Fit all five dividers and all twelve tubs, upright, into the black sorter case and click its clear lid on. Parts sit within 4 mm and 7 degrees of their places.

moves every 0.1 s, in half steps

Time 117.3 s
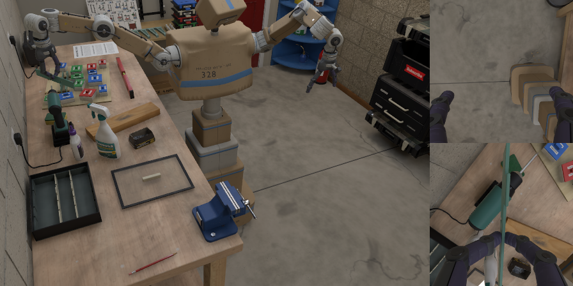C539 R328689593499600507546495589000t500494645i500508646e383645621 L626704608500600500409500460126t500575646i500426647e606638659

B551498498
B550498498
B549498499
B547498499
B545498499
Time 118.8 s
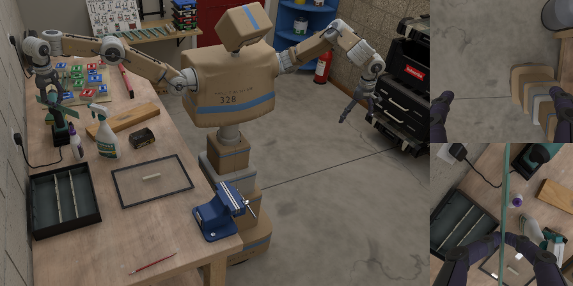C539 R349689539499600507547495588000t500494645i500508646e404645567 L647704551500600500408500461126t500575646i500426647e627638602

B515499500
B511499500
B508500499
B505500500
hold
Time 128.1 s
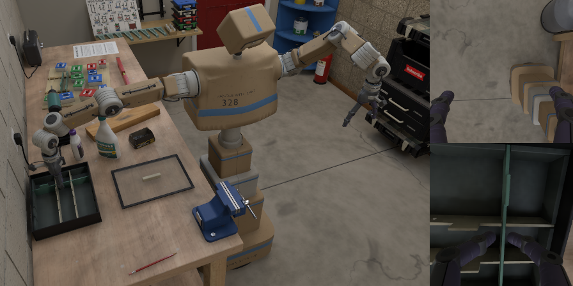C539 R347761505497600506460493591015t500484646i500516647e400684540 L649704545500600500408500461126t500575646i500426647e629637597

R502422505
R502400505
R504386506500504500500
R514384514500518500500e509432510
R527394525499538497500e520406509
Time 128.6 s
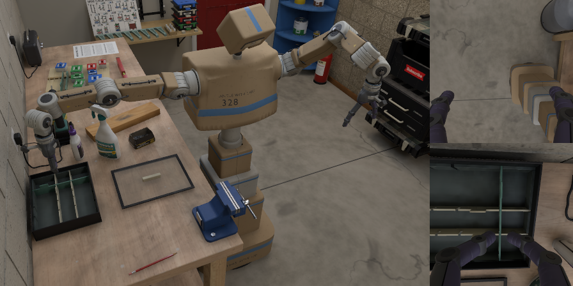C539 R348737505497600505464494593014t500484646i500515647e400673543 L649704545500600500408500461126t500575646i500426647e629638597

R539400538496560499500e534386512
R549396548494576498500e549376518
R550398550494580498500
R547408545496574499500
R538428535498560499500
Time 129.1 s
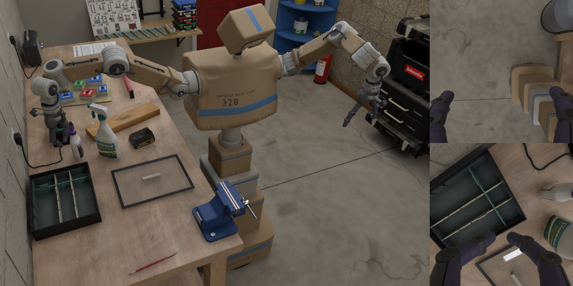C539 R358713516500600500523500597014t500484646i500515647e412644548 L650704546500600500408500461126t500575646i500426647e629637597

R529448526498544499500
R518468515501526498500
R509484510501512498500
hold
hold
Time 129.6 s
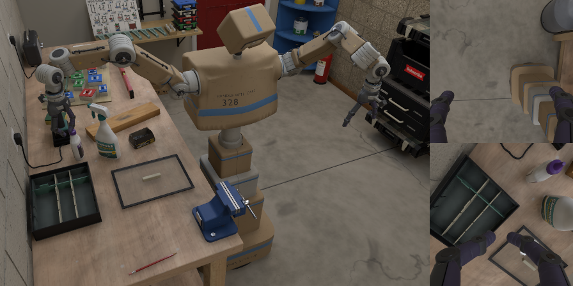C539 R362706519500600500544500590014t500484646i500515647e417637551 L649704545500600500408500461126t500575646i500426647e629637597

hold
hold
hold
B497500500
B491501500
B484502500
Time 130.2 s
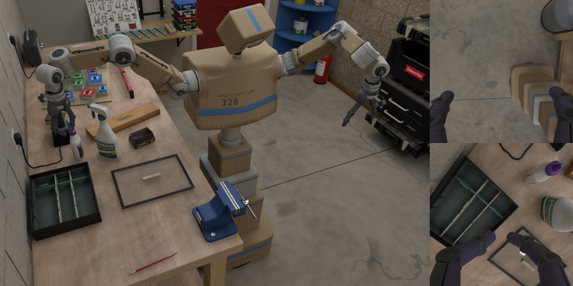C539 R361706521500600500544500590014t500484646i500515647e416637553 L649705547500600501408500461126t500575646i500426647e629637598

B476503500
B469504500
B463505499
B457506499
B451506499
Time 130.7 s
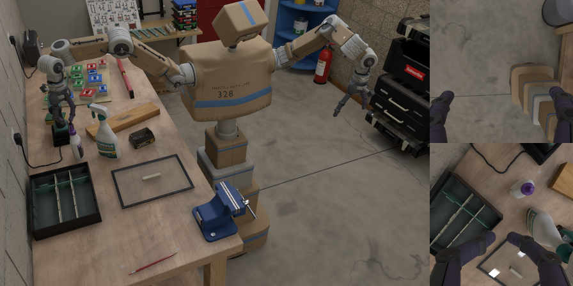C539 R356706539500600500544500590014t500484646i500515647e412637569 L644704565500600500408500461126t500575646i500426647e625637615

B445506500
B441507500
B435508499
B432509499
B430509499
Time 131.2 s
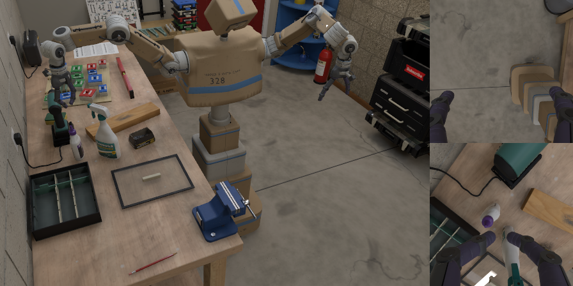C539 R347706571500600500544500590014t500484646i500515647e403637599 L635704596500600500408500461126t500575646i500426647e616637644

B427509499
B424509499
B424509500
B422510499
B424510499
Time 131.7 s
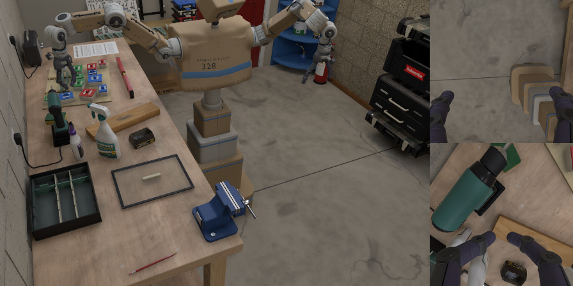C539 R336706609500600500544500590014t500484646i500515647e392637636 L624704633500600500408500461126t500575646i500426647e605637681

B424510499
B426509499
B429509499
B431508500
B433508500
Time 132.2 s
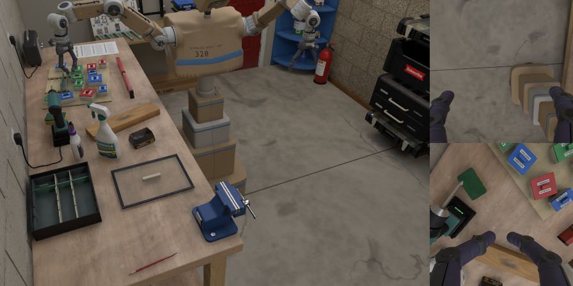C539 R326706644500600500545500590014t500484646i500515647e382637673 L614704668500600500408500461126t500575646i500426647e595638716

R501496503 B438508499
B444507499
B450506499
B454506500
B461505500
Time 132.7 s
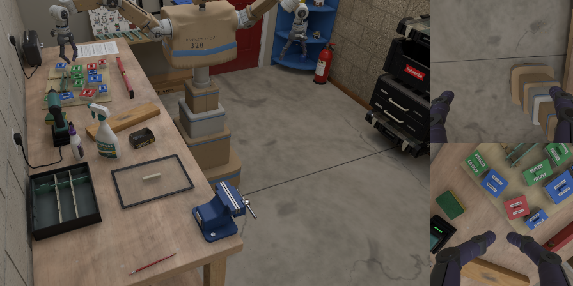C539 R319706671500600500545500589014t500484646i500515647e374638700 L606704694500600500408500462126t500575646i500426647e587638743

B469504500
B474503499
B481502500
B489501500
hold
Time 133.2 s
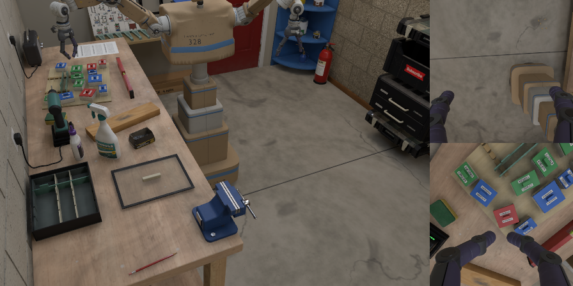C539 R316706681500600500545500589014t500484646i500515647e371637712 L603704704500600500408500462126t500575646i500426647e584638755

hold
hold
hold
hold
R493508514500506500500
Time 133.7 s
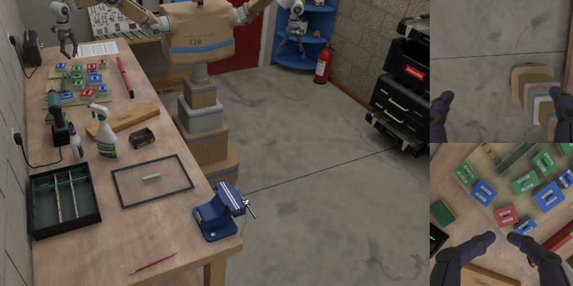C539 R316706681500600500545500589014t500484646i500515647e371637712 L603704704500600500408500462126t500575646i500426647e584637755

R485522522499514502500
R474542535497524501500
R463554548497532501500
R452570561497540501500
R445582569497548503500
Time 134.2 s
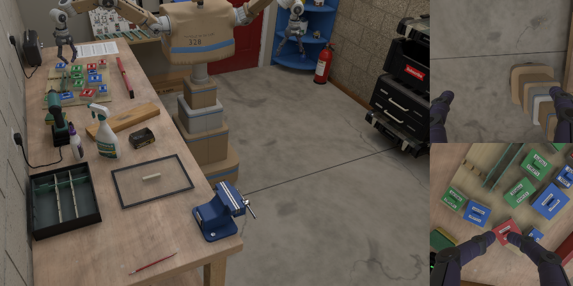C539 R306720691500600498567502574014t500484646i500515647e366641713 L603704703500600500408500462126t500575646i500426647e584637755

R441588574498552506500
R440588576498552506500
R441588574498550506500
R442588572498550506500
R449582562500544506500
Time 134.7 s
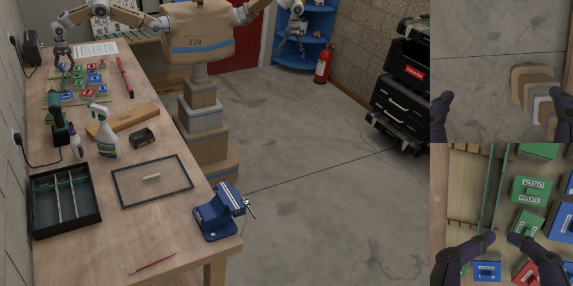C539 R291744709496600497593505537014t500484646i500515647e354655721 L603704704500600500408500462126t500575646i500426647e584638755

R461570549501534504500
R478556530501520504500
R491542514
R498522506501502503500
hold
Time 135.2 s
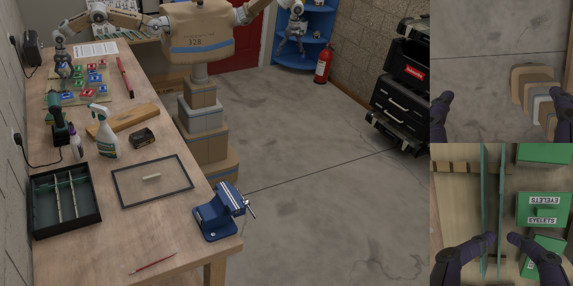C539 R286755714494600498596506526014t500484646i500515647e349665724 L603704703500600500408500462126t500575646i500426647e584638755

hold
hold
R502510501
R504522499
R504526499
R502520501
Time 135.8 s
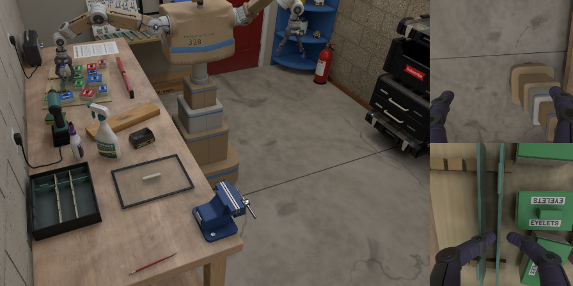C539 R287759714494600498596506526014t500484646i500515647e348667723 L603704703500600500408500462126t500575646i500426647e584638755

hold
R501502503
hold
hold
R501496503t500504501i500494500
hold
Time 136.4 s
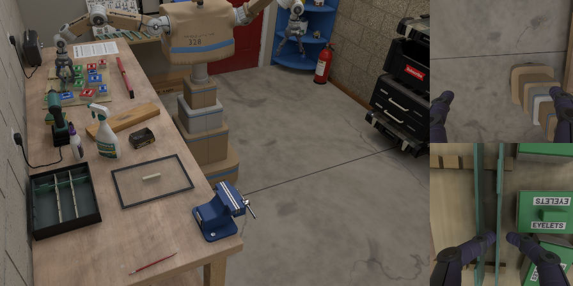C539 R287761714494600498596507526010t500486646i500513647e348668723 L603704703500600500408500462126t500575646i500426647e584638755

Rt500505500i500494499
Rt500506500i500494500
Rt500506500i500495500
Rt500501499i500499499
Rt500509495i500486493
Rt500517490i500475485
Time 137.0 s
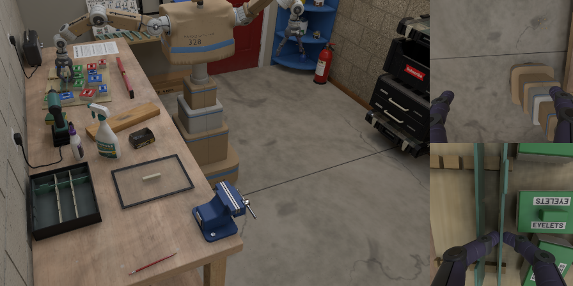C539 R287761714494600498596507526000t500491646i500507646e348668723 L603704703500600500408500462126t500575646i500426647e584638755

Rt500522487i500468479
Ri500469480
R501486503t500521488
R501470503
R501444503
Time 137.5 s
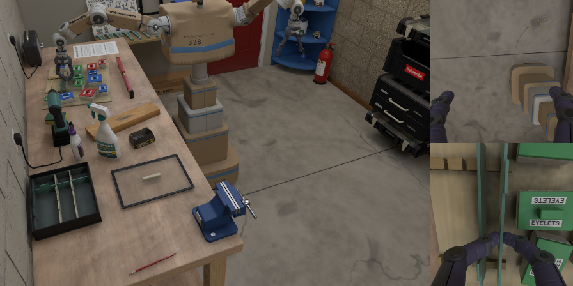C539 R287757714494600498596507526000t500492645i500506646e348667723 L603704703500600500408500462126t500575646i500426647e584638755

R503418503
R502394505
R501372504
R501362503
R504366501
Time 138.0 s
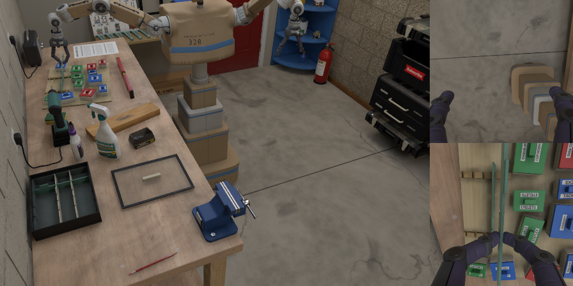C539 R287728714493600498596507526000t500492645i500506646e354653726 L604704704500600500408500462126t500575646i500426647e584638755

R510376495501486498500
R523392485504468495500
R539402470507446494500e513480498
R554398458507426492500e515480493
R558398457510418491500
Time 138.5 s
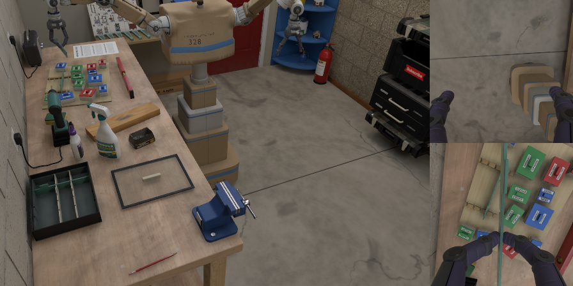C539 R295701706497600502577502563000t500492645i500506646e359644726 L603704703500600500408500462126t500575646i500426647e584638755

R556406459511422493500
R546424468508438495500
R534444476506454496500
R522466487503470497500
R510486497
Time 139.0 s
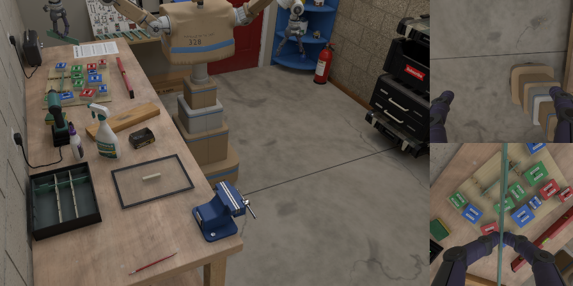C539 R304686700497600507544495590000t500492645i500506646e362641724 L603704703500600500408500462126t500575646i500426647e584638755

hold
hold
hold
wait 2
R501496503 B502500500
B506500500
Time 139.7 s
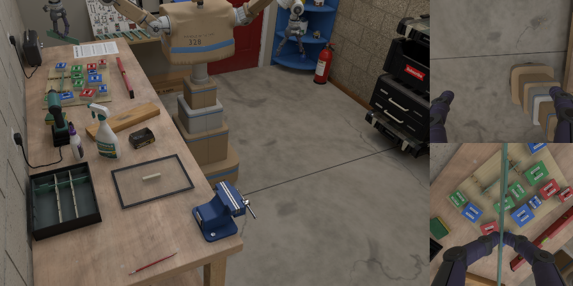C539 R304686699498600507544495590000t500492645i500506646e362641724 L604704703500600500408500462126t500575646i500426647e584638755

B509499500
B512499500
B516499500
B519499500
B521499499
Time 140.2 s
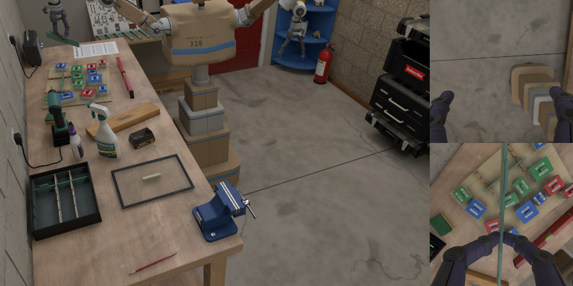C539 R307686693498600507544495590000t500492645i500506646e365641717 L606704697500600500408500462126t500575646i500426647e586638748

B524499499
B528498500
B531498500
B534498500
B536498500
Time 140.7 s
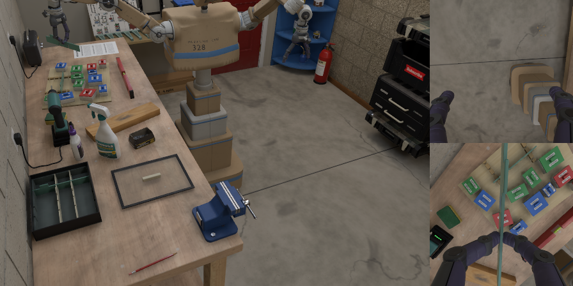C539 R311687679498600507544495590000t500492645i500506646e369641703 L610704683500600500408500462126t500575646i500426647e591638734

B538498500
B541498499
B542498499
B545497499
Rt500520489i500468479 B547497500
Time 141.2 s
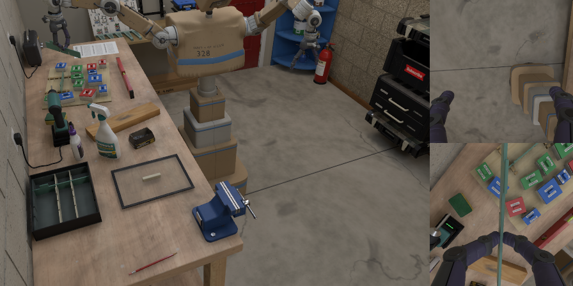C539 R318686660498600507544495589000t500492645i500506646e376641684 L617704663500600500407500462126t500575646i500426647e598638714

B549497500
B551497499
B553497499
B552497500
B554497500
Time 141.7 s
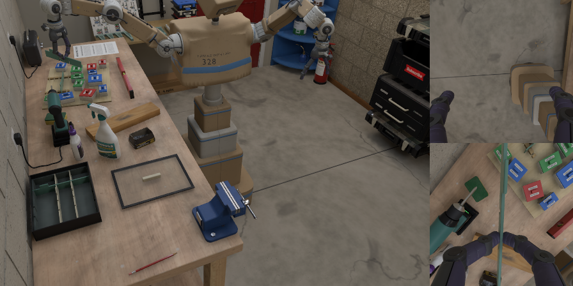C539 R326686636498600507544495589000t500492645i500506646e384641660 L625705638500600500407500462126t500575646i500426647e606638690

L501498504 B556497499
B556497499
B556497499
B555497500
B556497500
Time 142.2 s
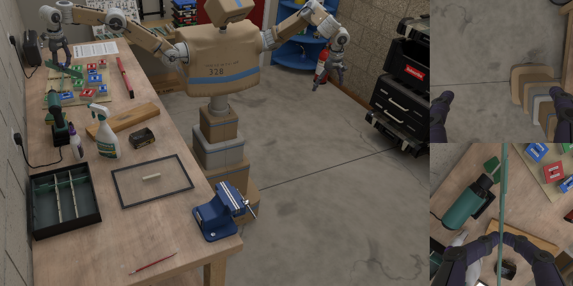C539 R335686609498600507545495589000t500492645i500506646e394641633 L635704611500600500407500462126t500575646i500426647e616638663

B556497499
B557496499
B555497499
B556497500
B554497500
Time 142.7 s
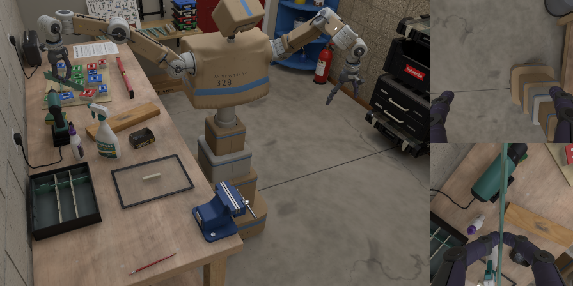C539 R344687582498600507545494589000t500492645i500506646e403641607 L644705583500600500407500463126t500575646i500426647e625638635

B554497499
B552497499
B552497500
B549497500
B548497499
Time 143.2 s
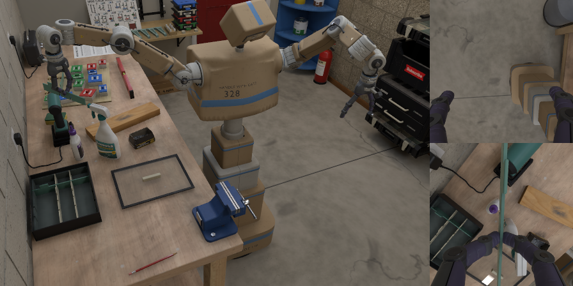C539 R353686557498600507545495589000t500492645i500506646e411641581 L652704558500600500407500463126t500575646i500426647e633638610

B546497499
B544497500
B541498500
B540498499
B537498499
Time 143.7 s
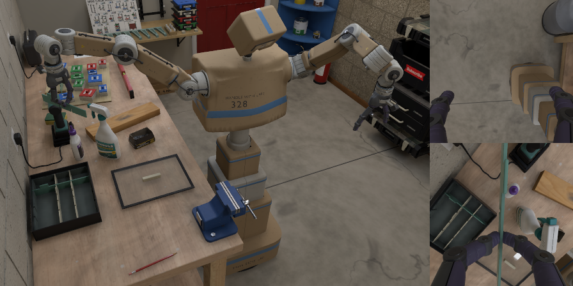C539 R360686537498600507545495589000t500492645i500506646e418641561 L659704537500600500407500463126t500575646i500426647e640638589

B534498500
B532498500
B529498500
B527499500
B523499500
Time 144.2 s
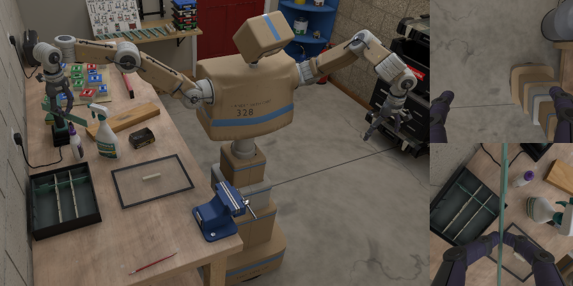C539 R364687522498600507545495589000t500492645i500506646e423641546 L664704522500600500407500463126t500575646i500426647e645638574

B520499499
B517499499
B514499500
B510499500
B508499500
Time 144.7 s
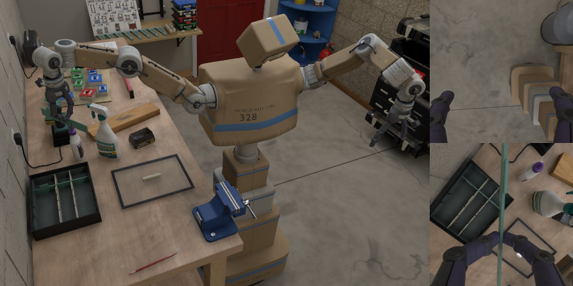C539 R367686514498600507545495589000t500492645i500506646e425641538 L666704514500600500407500463126t500575646i500426647e648638566

hold
hold
hold
R499508496500492500500
R496522482497482501500
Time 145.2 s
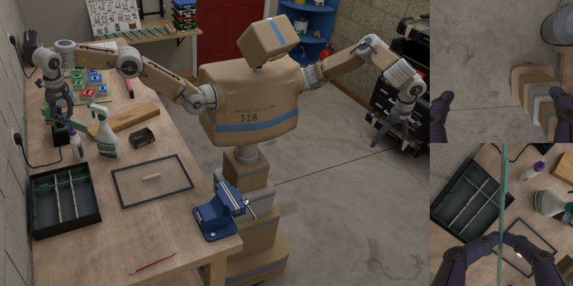C539 R367687513498600507544495590000t500492645i500506646e426642537 L667704513500600500407500463126t500575646i500426647e648638565

R491542467497468501500
R485554458497458501500
R479572446496446501500
R477582436494438500500
R477590430494432500500
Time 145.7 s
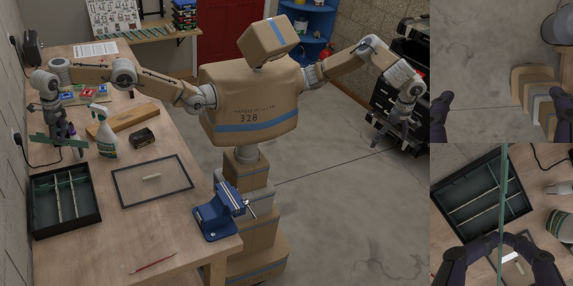C539 R363703500495600503506497600000t500492645i500506646e420652530 L667704513500600500407500463126t500575646i500426647e648638565

R477592430496432501500
R480584439496442501500
R484576456494456500500
R492582476496472501500
R496594492
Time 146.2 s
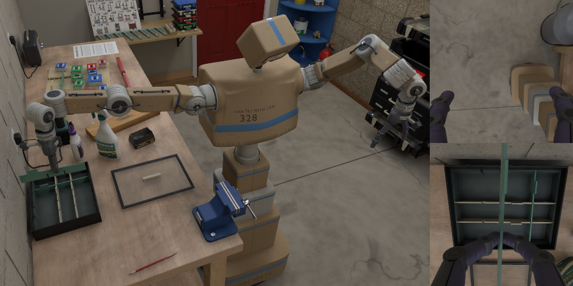C539 R359726486496600498461500592000t500492645i500506646e414673523 L667704513500600500407500463126t500575646i500426647e648638565

R500590500
R501582503
R501562503e499522496
R501538504e501508496
R502516505e502506501
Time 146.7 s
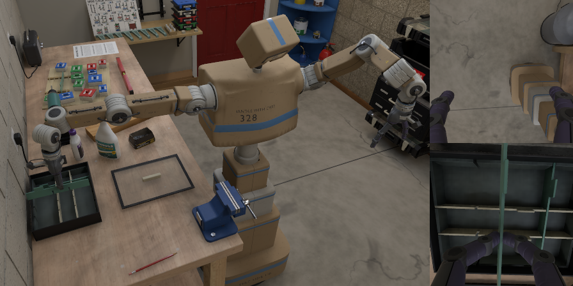C539 R358745486496600498460500592000t500492645i500506646e413681522 L666704513500600500407500463126t500575646i500426647e648638565

hold
hold
hold
R506500502507500505500
R508506503514500507500
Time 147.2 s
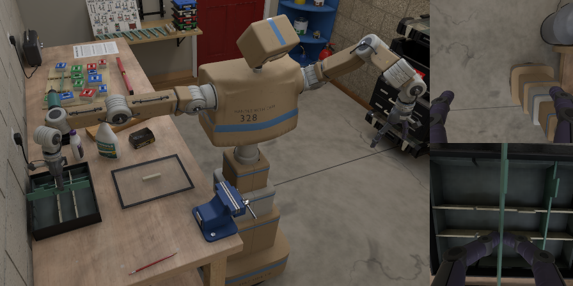C539 R358746486495600499460499592000t500492645i500506646e413682522 L667704513500600500407500463126t500575646i500426647e648638565

R505512504512500507500
R503514503
R506510507
R508504507
R506502507501500498500
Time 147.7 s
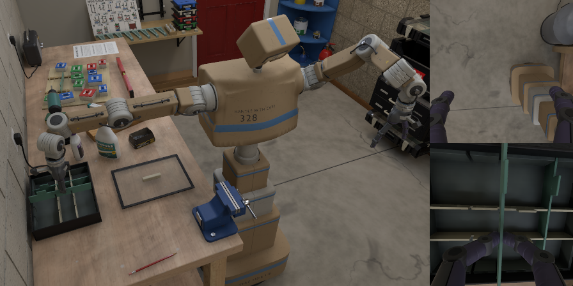C539 R359750486491600505461492592000t500492645i500506646e414684520 L666704513500600500407500463126t500575646i500426647e648638565

R503502503502500494500
R501500503503500492500
R501498503502500494500
hold
R501496504
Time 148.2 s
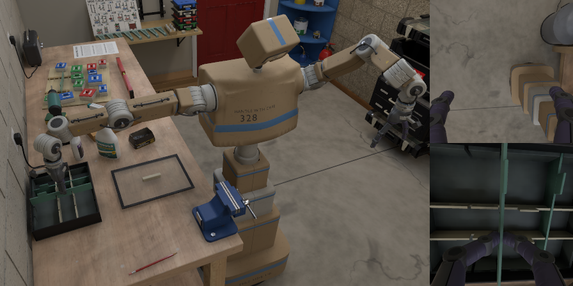C539 R359751486496600507460492591000t500492645i500506646e415684519 L667704513500600500407500463126t500575646i500426647e648638565

hold
hold
R503506503
R502516505
R501514504
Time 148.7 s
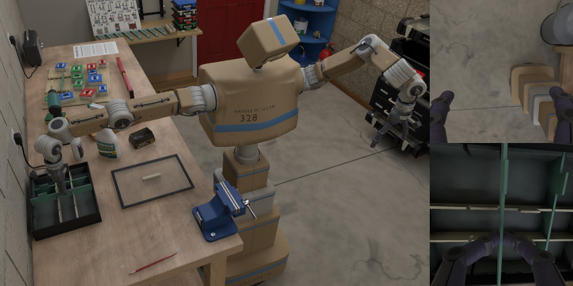C539 R359753486496600507460492591000t500492645i500506646e415685519 L667704513500600500407500463126t500575646i500426647e648638565

R503508503
R504502501
R504498499
R504496501
R502496505
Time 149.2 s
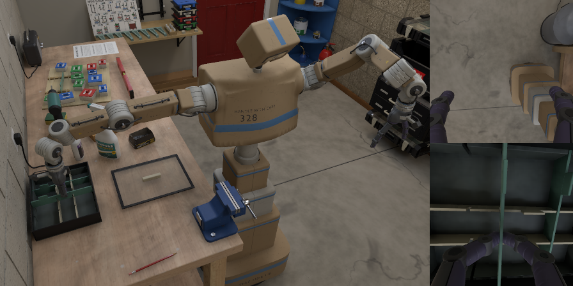C539 R359754485496600507460492591000t500492645i500506646e415685518 L667704513500600500407500463126t500575646i500426647e648638565

R501498509
R500498511
R500498506
hold
R501498503
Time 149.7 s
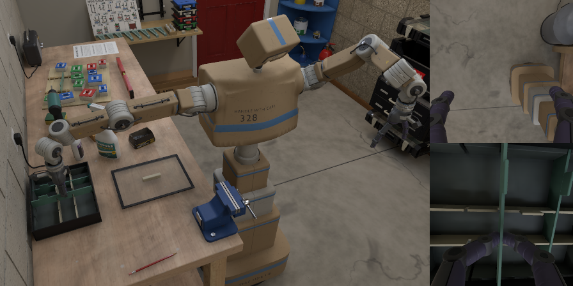C539 R359755486496600507460492591000t500492645i500506646e415685518 L667704513500600500407500463126t500575646i500426647e648638565

R504498501
hold
hold
hold
R502506505
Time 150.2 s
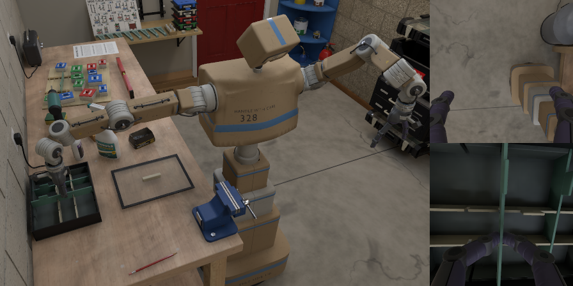C539 R359755486496600507460492591000t500492645i500506646e415685518 L667704513500600500407500463126t500575646i500426647e648638565

R502514505
R503514503
R503506503
R501500503
R501498503
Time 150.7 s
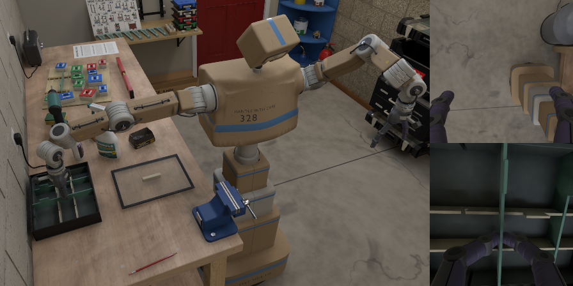C539 R359759486496600507460492591000t500492645i500506646e415685517 L667704513500600500407500463126t500575646i500426647e648638565

R501498504
hold
R504498506
R506498507
R507498505
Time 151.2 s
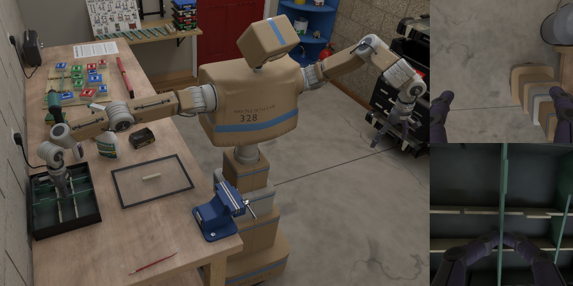C539 R359759486496600507460492591000t500492645i500506646e415685517 L666704513500600500407500463126t500575646i500426647e648638565

R504496501
R501498503
R501500504
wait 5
R503494503
hold
hold
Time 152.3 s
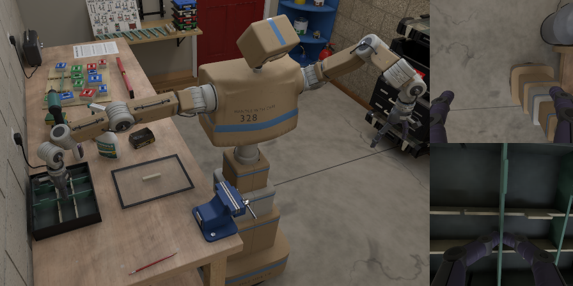C539 R359760486496600507460492591000t500492645i500506646e416686517 L667704513500600500407500463126t500575646i500426647e648638565

hold
R503502503
R503508503t500520490i500468478
R505510504
R503506503
R503500503
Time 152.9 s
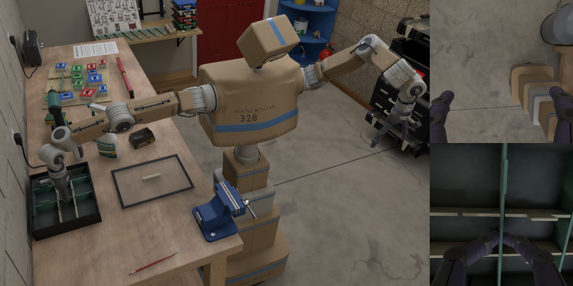C539 R359762486496600507460492591000t500492645i500506646e416686516 L667704513500600500407500463126t500575646i500426647e648638565

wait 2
Rt500515492i500475484
Rt500505498i500491496
Rt500499500i500501500
Rt500497500i500503500
Rt500495500i500504500
